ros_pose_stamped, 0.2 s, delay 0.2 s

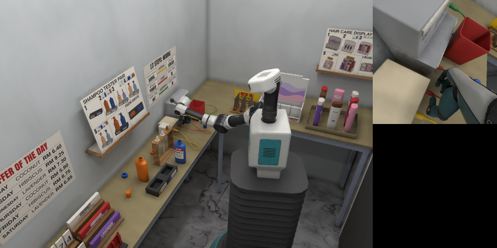R 524 -552 39, 29 29 -91, -33 -86 -38, 15, tips 18 25 106, 17 67 107, 7 43 69, -10 42 59, -22 40 54. Base. Camera 175 1184 1264, 15 -81 -57, -99 -15 -4
pose: {position: {x: 0.5244, y: -0.5523, z: 0.0393}, orientation: {x: -0.957, y: 0.196, z: -0.118, w: 0.176}}
gripper: {position: 0.0152}
thumb: {thumb_x: 0.0176, thumb_y: 0.0250, thumb_z: 0.1061}
index: {index_x: 0.0174, index_y: 0.0673, index_z: 0.1074}
middle: {middle_x: 0.0067, middle_y: 0.0430, middle_z: 0.0685}
ring: {ring_x: -0.0099, ring_y: 0.0417, ring_z: 0.0593}
little: {little_x: -0.0220, little_y: 0.0404, little_z: 0.0539}
base: {forward: 0.0000, left: 0.0000, turn_left: 0.000}

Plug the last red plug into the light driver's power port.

pose: {position: {x: 0.5135, y: -0.5501, z: 0.0468}, orientation: {x: -0.957, y: 0.195, z: -0.117, w: 0.177}}
gripper: {position: 0.0136}
thumb: {thumb_x: 0.0175, thumb_y: 0.0267, thumb_z: 0.1065}
index: {index_x: 0.0174, index_y: 0.0675, index_z: 0.1077}
middle: {middle_x: 0.0057, middle_y: 0.0436, middle_z: 0.0741}
ring: {ring_x: -0.0099, ring_y: 0.0408, ring_z: 0.0646}
little: {little_x: -0.0217, little_y: 0.0399, little_z: 0.0580}
base: {forward: 0.0001, left: 0.0000, turn_left: 0.000}
